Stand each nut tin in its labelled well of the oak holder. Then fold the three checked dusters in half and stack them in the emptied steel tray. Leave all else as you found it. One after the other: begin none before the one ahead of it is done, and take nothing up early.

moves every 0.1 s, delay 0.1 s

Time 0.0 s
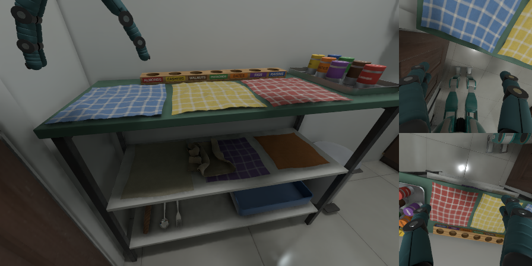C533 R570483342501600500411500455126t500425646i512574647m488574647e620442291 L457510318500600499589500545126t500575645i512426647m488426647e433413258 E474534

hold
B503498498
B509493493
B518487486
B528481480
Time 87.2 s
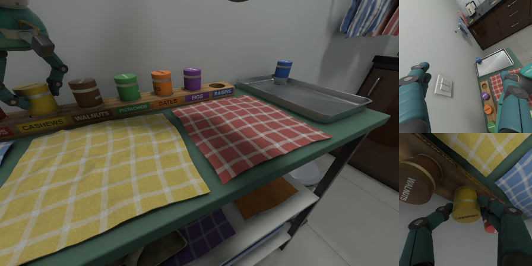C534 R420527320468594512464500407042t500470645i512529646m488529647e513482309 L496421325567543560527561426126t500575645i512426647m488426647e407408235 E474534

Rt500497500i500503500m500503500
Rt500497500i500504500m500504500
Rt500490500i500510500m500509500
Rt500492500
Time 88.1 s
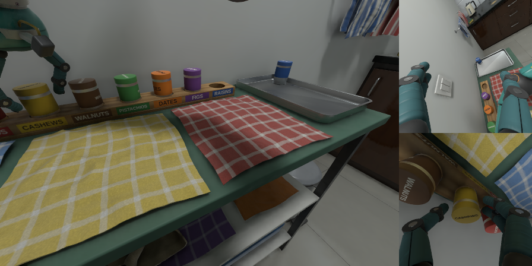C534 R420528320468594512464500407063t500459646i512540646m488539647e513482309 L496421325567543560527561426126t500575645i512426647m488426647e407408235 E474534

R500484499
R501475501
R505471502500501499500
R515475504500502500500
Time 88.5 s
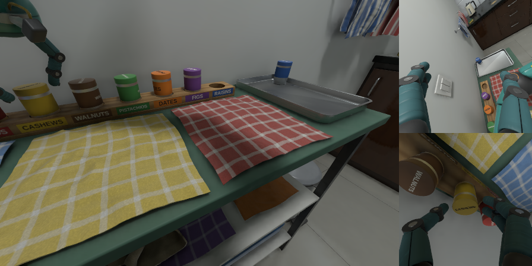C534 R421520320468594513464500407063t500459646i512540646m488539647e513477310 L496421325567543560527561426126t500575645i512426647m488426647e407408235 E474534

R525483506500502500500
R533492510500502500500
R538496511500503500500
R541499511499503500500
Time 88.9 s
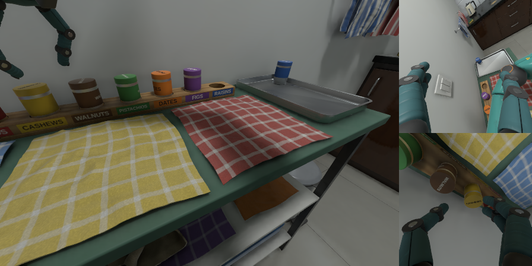C534 R432513323468594514461500408063t500459646i512540646m488539647e525477317 L496421325567543560527561426126t500575645i512426647m488426647e407408235 E474534

R540499511499503500500
R540499511500503499500
R540499511500503499500
R540498511
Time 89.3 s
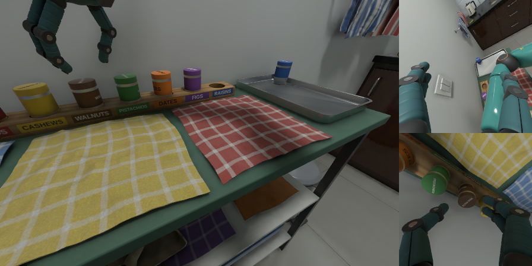C534 R450513328469594515456500410063t500459646i512540646m488539647e542479322 L496421325567543560527561426126t500575645i512426647m488426647e407408235 E474534

R540498511500503500500
R540499511500503500500
R540499511499503499500
R540498511500503499500
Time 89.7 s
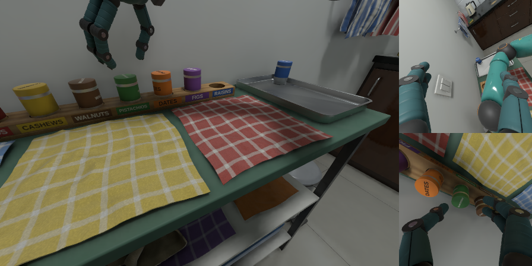C534 R468512333470594516453500412063t500459646i512540646m488539647e559480323 L496421325567543560527561426126t500575645i512426647m488426647e407408235 E474534

R540498511500503500500
R540499511500503500500
R540499511500503500500
R540499511500503500500
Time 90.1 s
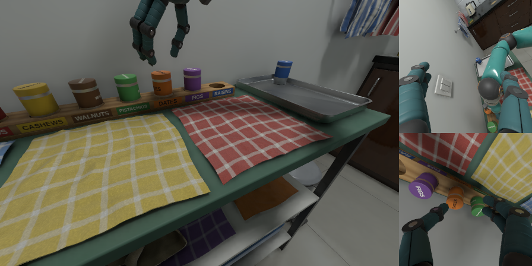C534 R486511338471594518449500414063t500459646i512540646m488539647e576479321 L496421325567543560527561426126t500575645i512426647m488426647e407408235 E474534

R540498512
R540498513500502499500
R539499515499503499500
R537500518499503500500
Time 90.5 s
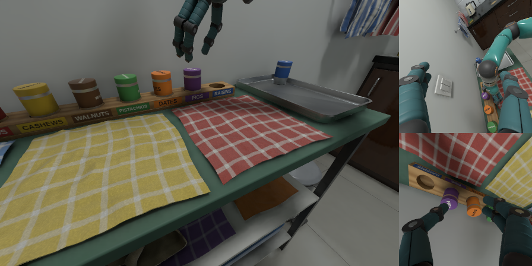C534 R503511343472594519446501416063t500459646i512540646m488539647e592476316 L496421325567543560527561426126t500575645i512426647m488426647e407408235 E474534

R535501522500503500500
R534501524500503500500
R534501525500502500500
R534501525501502500500
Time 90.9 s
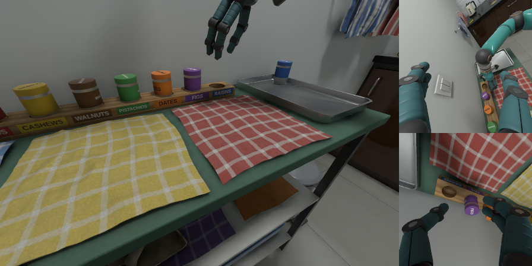C534 R519511353472594519442500418063t500459646i512540646m488539647e602472311 L496421325567543560527561426126t500575645i512426647m488426647e407408235 E474534

R534501525500503500500
R533501525500503500500
R533501525
R534502524500502499500
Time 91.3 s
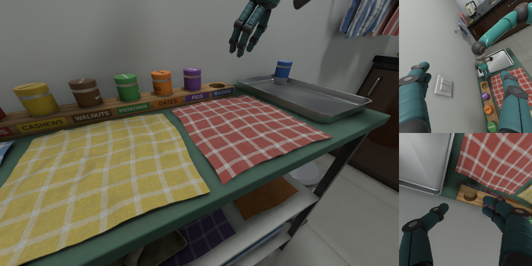C534 R533511364473594520439500421063t500459646i512540646m488539647e608469307 L496421325567543560527561426126t500575645i512426647m488426647e407408235 E474534

R534501524500503499500
R534501525501503500500
R533501525501503500500
R534502524
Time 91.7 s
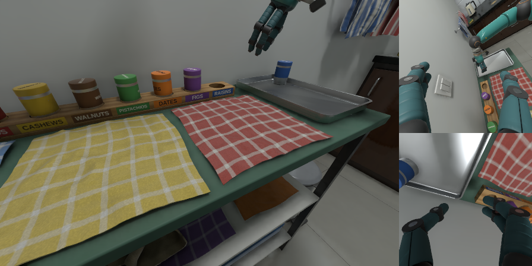C534 R548512375474594522436500423063t500459646i512540646m488539647e610468305 L496421325567543560527561426126t500575645i512426647m488426647e407408235 E474534

R534501524500502500500
R534501525500503500500
R533501525500503499500
R532502524500503499500
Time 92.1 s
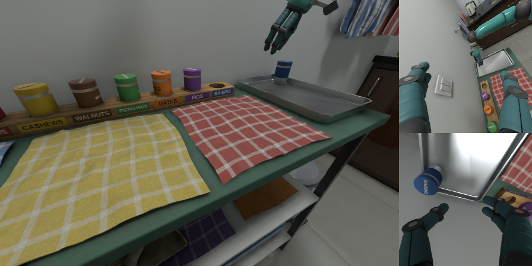C534 R563512386474594522434500425063t500459646i512540646m488539647e609468306 L496421325567543560527561426126t500575645i512426647m488426647e407408235 E474534

R531504523
R525512518501502500500
R518520513
R510527507
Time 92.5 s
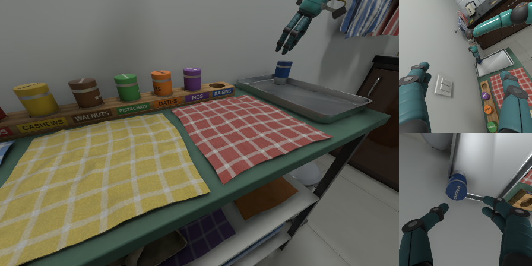C534 R575516395475594523431500427063t500459646i512540646m488539647e605471309 L496421325567543560527561426126t500575645i512426647m488426647e407408235 E474534

R503529503
R501524501
R500516500
R500507500
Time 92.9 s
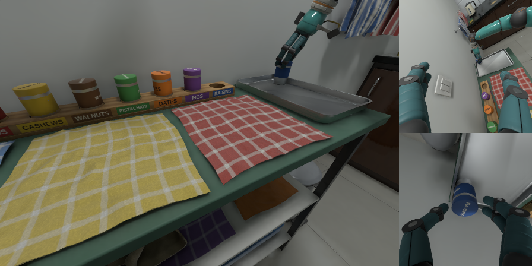C534 R577527396475594524431500427063t500459646i512540646m488539647e604475309 L496421325567543560527561426126t500575645i512426647m488426647e407408235 E474534

hold
hold
hold
R500501500499500500500t500505500i500495500m500495500
R501502500
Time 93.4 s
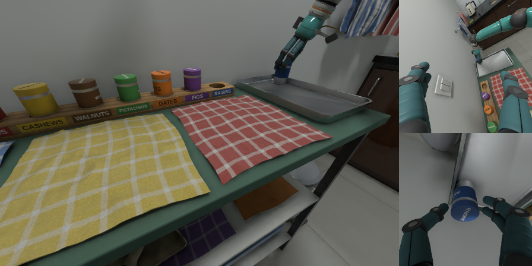C534 R577528396475594523431500427059t500461646i512538646m488538647e604475309 L496421325567543560527561426126t500575645i512426647m488426647e407408235 E474534

Rt500505500i500495500m500495500
Rt500505500i500495500m500495500
Rt500505500i500495500m500495500
Rt500505500i500495500m500495500
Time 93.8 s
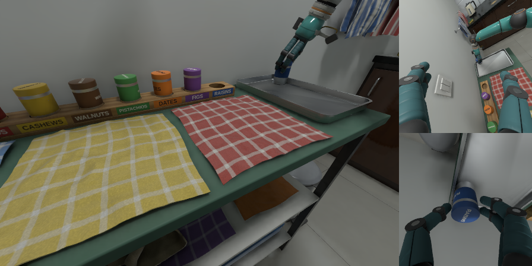C534 R577528396475594523431500427048t500467646i512532646m488532647e604475309 L496421325567543560527561426126t500575645i512426647m488426647e407408235 E474534

Rt500505500i500495500m500495500
Rt500505500i500496500m500495500
Rt500500499i500495500m500499500
Rt500503499i500498500m500497499
Rt500510497i500494499m500493498
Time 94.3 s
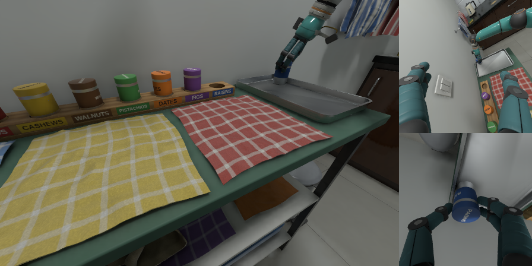C534 R577528396475594523431500427043t500468645i512528647m488530647e604475309 L496421325567543560527561426126t500575645i512426647m488426647e407408235 E474534

Rt500517495i500491497m500489497
Rt500518495i500489497m500488497
Ri500488497m500487497
R500498500
R500494500
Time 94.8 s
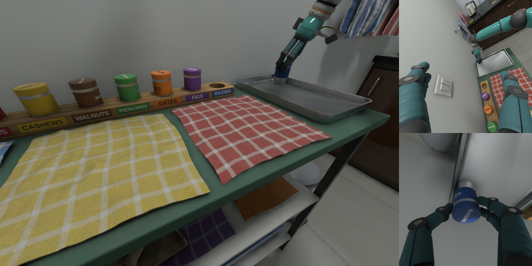C534 R577528396475594523431500427040t500471645i512528646m488529646e604475309 L496421325567543560527561426126t500575645i512426647m488426647e407408235 E474534

R499487500
R498478500
R497472498
R492474496501499500500
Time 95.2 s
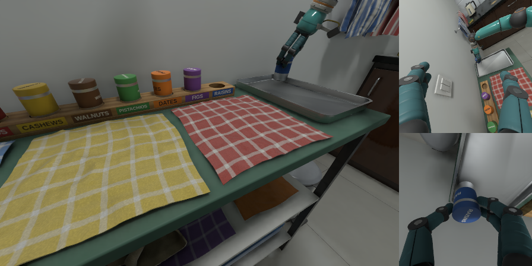C534 R577521396475594523431500427040t500471645i512528646m488529646e604472309 L496421325567543560527561426126t500575645i512426647m488426647e407408235 E474534

R486479493501498500500
R480488490500496500500
R473494488500495500500
R470499486500495500500
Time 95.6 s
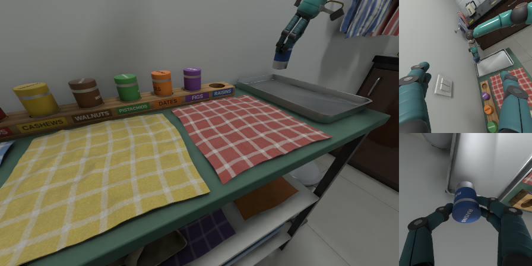C534 R569514393475594523434501425040t500471645i512528646m488529646e606469308 L496421325567543560527561426126t500575645i512426647m488426647e407408235 E474534

R469500486500495500500
R469500486499494501500
R468499485499494501500
R468500485500495500500
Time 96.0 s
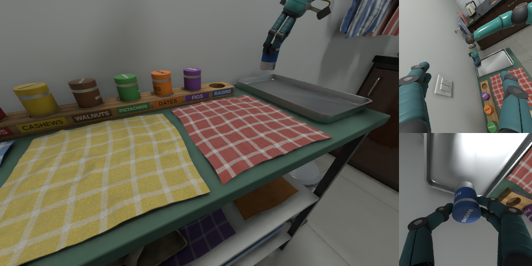C534 R556514386473594520441500419040t500471645i512528646m488529646e605470309 L496421325567543560527561426126t500575645i512426647m488426647e407408235 E474534

R468500485500495500500
R468500486500494500500
R469500486500494500500
R468500485500495501500
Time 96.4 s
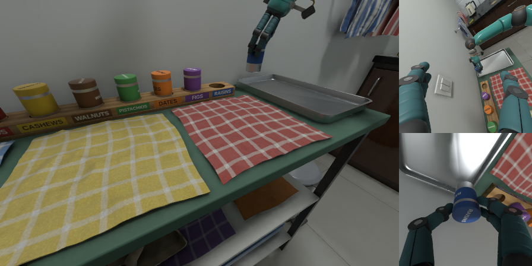C534 R542514380471594518448501415040t500471645i512528646m488529646e602472311 L496421325567543560527561426126t500575645i512426647m488426647e407408235 E474534

R468499485500495501500
R469499486500495500500
R469500486500495500500
R469501485499495500500
